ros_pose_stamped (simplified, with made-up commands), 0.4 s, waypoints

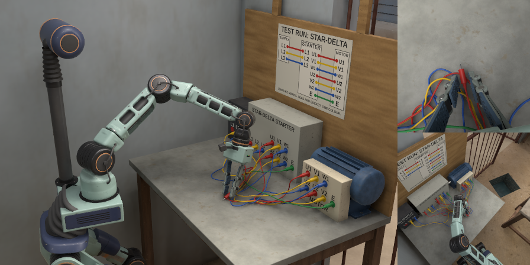R 507 -133 32, -29 -15 -95, -47 88 0, 24. Base. Camera -119 -1635 949, 29 88 -38, 95 -32 -1
pose: {position: {x: 0.5071, y: -0.1326, z: 0.0321}, orientation: {x: 0.240, y: -0.957, z: 0.037, w: 0.159}}
gripper: {position: 0.0244}
base: {forward: 0.0000, left: 0.0000, turn_left: 0.000}

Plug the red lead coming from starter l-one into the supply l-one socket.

pose: {position: {x: 0.5070, y: -0.1325, z: 0.0317}, orientation: {x: 0.240, y: -0.957, z: 0.038, w: 0.158}}
gripper: {position: 0.0004}
base: {forward: 0.0000, left: -0.0002, turn_left: 0.000}
